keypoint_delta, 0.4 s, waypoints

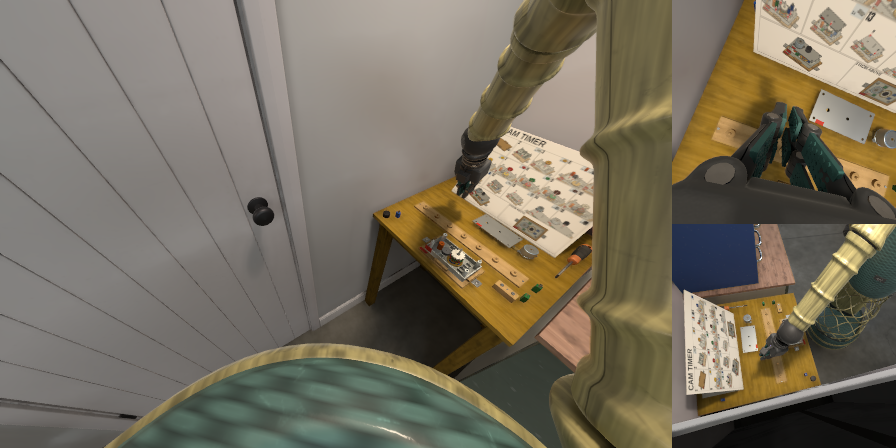R 454 478 634, 32 91 25, 59 1 -80, 7. Camera 1413, 0 72 70, 100 0 0

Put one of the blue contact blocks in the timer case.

R534505633539461546548461541
